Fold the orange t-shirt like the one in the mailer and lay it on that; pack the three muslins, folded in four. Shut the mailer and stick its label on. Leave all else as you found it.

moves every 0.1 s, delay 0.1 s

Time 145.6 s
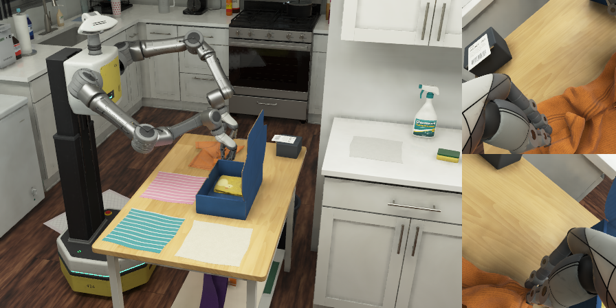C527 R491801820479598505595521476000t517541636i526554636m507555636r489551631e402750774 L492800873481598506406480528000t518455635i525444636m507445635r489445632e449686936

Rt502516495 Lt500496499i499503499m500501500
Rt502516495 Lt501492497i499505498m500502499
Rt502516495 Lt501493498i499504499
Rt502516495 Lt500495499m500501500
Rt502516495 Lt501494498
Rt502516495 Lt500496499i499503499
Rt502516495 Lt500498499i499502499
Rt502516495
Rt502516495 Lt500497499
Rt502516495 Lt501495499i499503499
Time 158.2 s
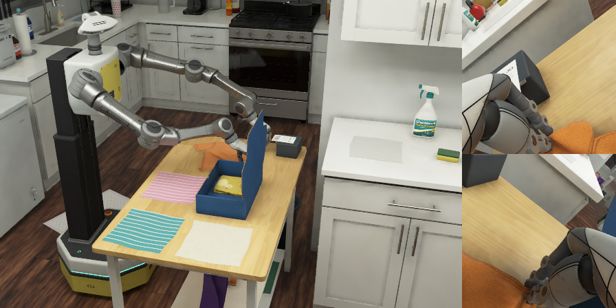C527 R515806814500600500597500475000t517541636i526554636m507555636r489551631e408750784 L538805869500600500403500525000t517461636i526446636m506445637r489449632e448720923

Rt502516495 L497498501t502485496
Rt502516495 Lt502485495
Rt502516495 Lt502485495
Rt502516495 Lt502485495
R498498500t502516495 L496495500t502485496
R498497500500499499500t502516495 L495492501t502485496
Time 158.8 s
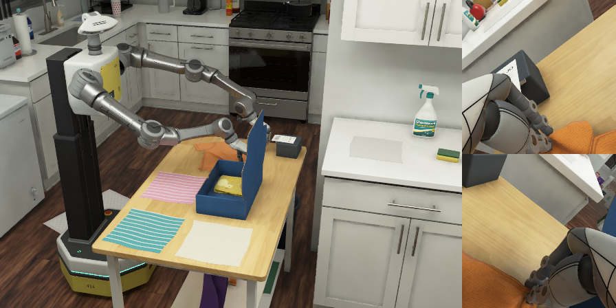C527 R515806814500600500597500475000t517541636i526554636m507555636r489551631e408750784 L538805869500600500403500525000t517461636i526446636m506445637r489449632e448719923

R497495501500499498500t502516495 L493489501499500499500t502485496
R495495501499499498500t502516495 L491487502499500498500t502485495
R494495501499499497500t502516495 L489486503500500498500t502485495
R495494502499498497500t502516495 L488485502500500498500t502486495
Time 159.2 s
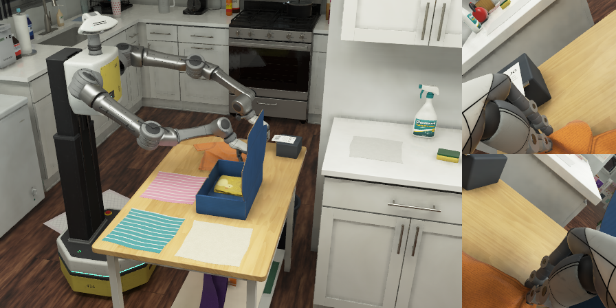C527 R514805814502600499597498477000t517541636i526554636m507555636r489551631e406751782 L536801870502600499403503525000t517460636i526445636m506445637r489449632e450711927

R495494501500498497500t502516495e498499495 L488486502500500498500t502485496
R494495501500498497500t502516495e497499494 L488487503499501498500t502485496
R493496501500498497500t502516495 L487489503499501498500t502485496
R493497502499499497500t502516495 L486490503500500498500t502485495
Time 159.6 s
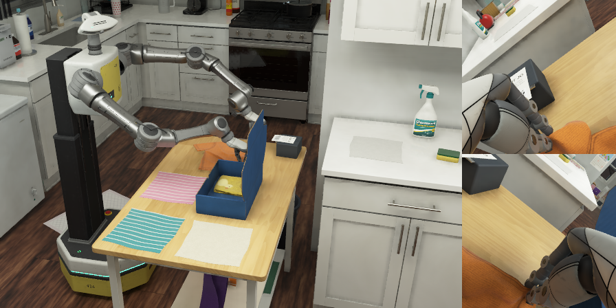C527 R512803815507600499598493479000t517541636i526554636m507555636r489551631e404751778 L532796871506600498404506525000t517460636i526445636m506445637r489449632e450701931

R493496501499499497500t502516495 L485490502500500498500t502485495
R493496501499500497500t502516495 L484491502500500498500t502486495
R492496501499500496500t502516495 L483492503499500498500t502485496
R491497502500500496500t502516495 L483492503499500498500t502485496e498482496
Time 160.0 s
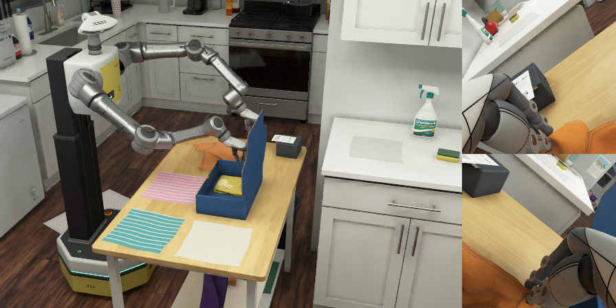C527 R510802815512599497597488480000t517541636i526554636m507555636r489551631e401753776 L527792872510599497404510525000t517461636i526446636m506445637r489449632e449691931

R491497501500500497500t502516495 L482493503500500498500t502485496e498484496
R491497501499500497500t502516495 L481494503501500498500t502485495
R491498501499500496500t502516495 L481496503500500498500t502486495
R492499502500500496500t502516495 L482497504500500498500t502486495
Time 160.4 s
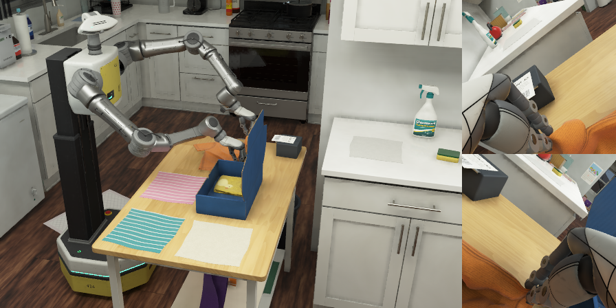C527 R506801816518598496596482480000t517541636i526554636m507555636r489551631e398756773 L519789873514599496404514526000t517460636i526445636m506445637r489449632e448684932

R492499502500500497500t502516495 L483499504500499498500t502485496
R492499502499500497500t502516495 L483501503500499498500t502485496
R492500501499500496500t502516495 L483503504500500498500t502485496
R492501502499500496500t502516495 L483503504499500497500t502485495
